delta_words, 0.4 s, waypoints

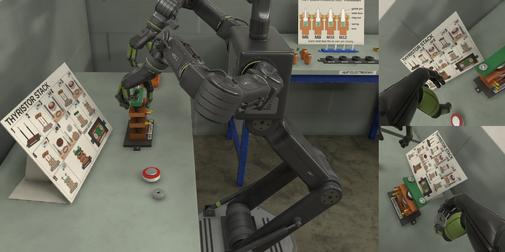R -167 525 1327, -3 100 5, -87 0 -50, 25, tips 15 27 124, 22 68 125, 4 67 125, -12 63 122, -28 65 109. L -151 534 1026, 1 100 0, 100 -1 -1, 46, tips 15 -16 124, 24 -77 125, 6 -77 125, -10 -40 66, -22 -39 60. Base. Camera 755, 1 51 86, 100 -2 0

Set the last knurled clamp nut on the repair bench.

R right 11 down 14 away 92 cw 22 close 15t502525491i499484495m500491497r500500500l500500500 L left 12 up 1 away 93 tipaway 0 open 1t500500500i500500500m500500500r500500500l500500500 B500500500
